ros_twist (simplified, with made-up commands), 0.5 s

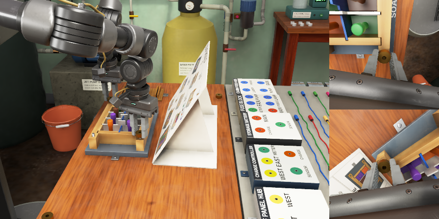R 535 -171 77, -1 -2 -100, -86 52 0, 25. L 416 85 76, 0 0 -100, -94 33 0, 25. Base. Camera 603 -1092 624, 1 89 -45, 100 -2 -2

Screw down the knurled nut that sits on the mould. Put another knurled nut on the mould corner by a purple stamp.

right_twist: {linear: {x: 0.000, y: 0.000, z: 0.000}, angular: {x: 0.00, y: -0.02, z: -1.98}}
right_gripper: {position: 0.017}
left_twist: {linear: {x: 0.001, y: 0.000, z: 0.000}, angular: {x: 0.00, y: 0.00, z: -1.94}}
left_gripper: {position: 0.000}
cmd_vel: {linear: {x: 0.000, y: 0.000}, angular: {z: 0.000}}
